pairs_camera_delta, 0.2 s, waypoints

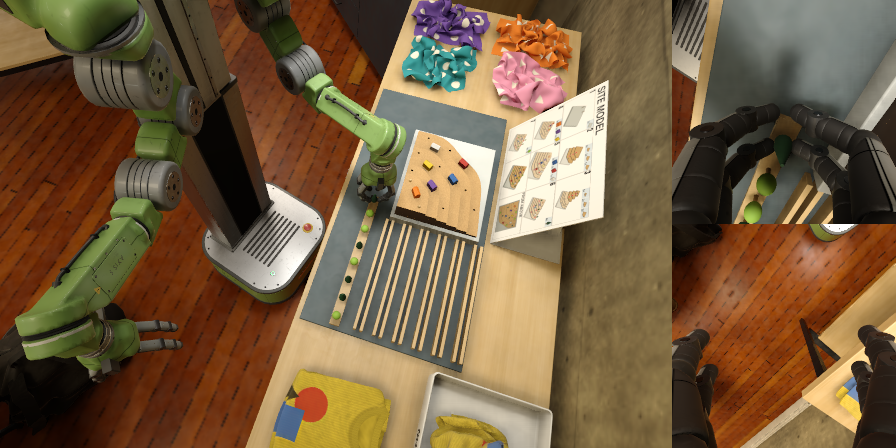R -385 248 770, -2 43 90, 91 -36 19, 126, tips 18 -74 147, 18 74 147, -18 74 147, -18 -74 147. L 110 -88 1139, -2 43 90, 100 -2 3, 8, tips 19 12 145, 18 -12 145, -18 -15 146, -18 14 146. Base. Camera 1028, 1 -43 -90

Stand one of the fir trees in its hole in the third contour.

L: position x=+0 y=-1 z=-2 grip=+6 thumb thumb_x=+0 thumb_y=+3 thumb_z=+1 index index_x=+0 index_y=-4 index_z=+3 middle middle_x=+0 middle_y=+0 middle_z=+0 ring ring_x=+0 ring_y=+1 ring_z=+1 | base forward=+0 left=+0 turn_left=+0.0
